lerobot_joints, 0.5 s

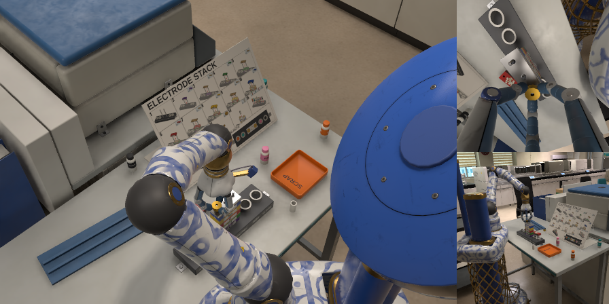R joints -6 35 -96 136 43 57 174, 143 -280 1007, 0 0 -100, 37 93 0, 21, tips 0 -19 146, 15 9 146, -17 9 146. Torso joints 575. Base. Camera 173 466 2111, -5 -64 -77, -100 8 0
{"j1.pos": -6.2, "j2.pos": 35.2, "j3.pos": -95.7, "j4.pos": 135.6, "j5.pos": 43.0, "j6.pos": 57.2, "j7.pos": 173.8, "grip.pos": 15, "thumb_x.pos": 0.0, "thumb_y.pos": -18.6, "thumb_z.pos": 146.1, "index_x.pos": 14.8, "index_y.pos": 9.0, "index_z.pos": 146.4, "middle_x.pos": -16.9, "middle_y.pos": 8.8, "middle_z.pos": 146.2, "t1.pos": 574.8, "forward.pos": 0.0, "left.pos": 0.0, "turn_left.pos": 0.0}

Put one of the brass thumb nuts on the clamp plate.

{"j1.pos": -6.2, "j2.pos": 37.3, "j3.pos": -97.0, "j4.pos": 135.5, "j5.pos": 44.4, "j6.pos": 59.0, "j7.pos": 150.6, "grip.pos": 18, "thumb_x.pos": 0.0, "thumb_y.pos": -21.4, "thumb_z.pos": 146.6, "index_x.pos": 17.2, "index_y.pos": 10.4, "index_z.pos": 146.9, "middle_x.pos": -19.3, "middle_y.pos": 10.0, "middle_z.pos": 146.8, "t1.pos": 575.5, "forward.pos": 0.0, "left.pos": -0.1, "turn_left.pos": 0.0}
